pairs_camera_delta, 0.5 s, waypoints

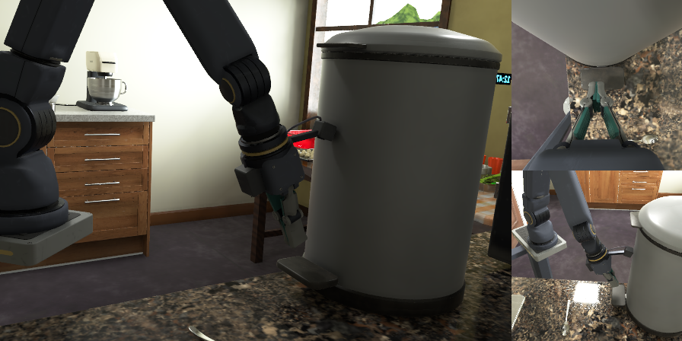R 54 89 705, 30 87 40, 52 21 -83, 0. Camera 318, 7 -98 -20

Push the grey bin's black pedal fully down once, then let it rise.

position x=+12 y=+18 z=+4 rotation rx=+0.0 ry=+0.1 rz=+0.0 grip=+1
